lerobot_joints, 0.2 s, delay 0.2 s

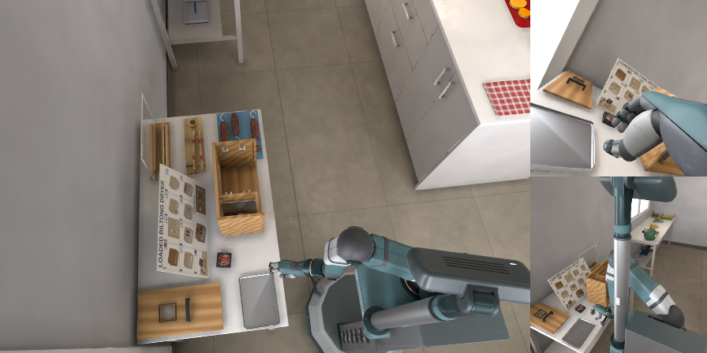R joints -77 51 136 -67 12, 146 467 908, -3 43 -90, 36 85 39, 26, tips 15 26 124, 21 67 125, 4 67 125. Torso joints 736. Base. Camera -96 552 2426, 40 -4 -92, -8 -100 1
{"j1.pos": -76.9, "j2.pos": 50.7, "j3.pos": 135.5, "j4.pos": -67.1, "j5.pos": 11.9, "grip.pos": 27, "thumb_x.pos": 15.1, "thumb_y.pos": 26.5, "thumb_z.pos": 124.3, "index_x.pos": 21.3, "index_y.pos": 67.4, "index_z.pos": 125.0, "middle_x.pos": 4.0, "middle_y.pos": 67.1, "middle_z.pos": 125.3, "t1.pos": 736.1, "forward.pos": 0.0, "left.pos": 0.0, "turn_left.pos": 0.0}

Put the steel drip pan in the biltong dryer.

{"j1.pos": -86.3, "j2.pos": 54.7, "j3.pos": 131.4, "j4.pos": -60.9, "j5.pos": -4.2, "grip.pos": 27, "thumb_x.pos": 15.2, "thumb_y.pos": 26.2, "thumb_z.pos": 124.3, "index_x.pos": 21.3, "index_y.pos": 67.5, "index_z.pos": 124.9, "middle_x.pos": 4.0, "middle_y.pos": 67.1, "middle_z.pos": 125.3, "t1.pos": 736.2, "forward.pos": -0.1, "left.pos": 0.0, "turn_left.pos": 0.0}
